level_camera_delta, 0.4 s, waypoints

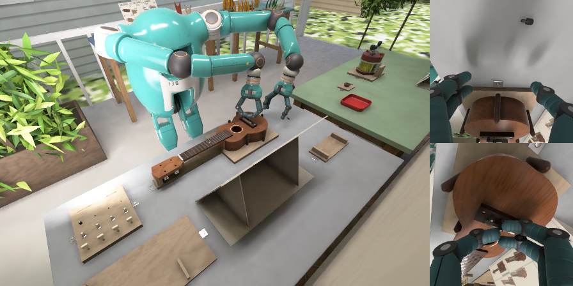R 131 554 757, -10 94 -33, 94 -2 -33, 0, tips 0 -10 130, 12 9 131, -12 3 129. L 275 588 851, -24 95 -17, 58 0 -82, 89, tips 0 54 145, 12 -53 147, -12 -53 147. Base. Camera 646, -2 68 73, 100 3 0

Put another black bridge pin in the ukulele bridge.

R500502499t500505497i500493496m500500500 L500500500500500500499t500500500i500500500m500500500 B500500500
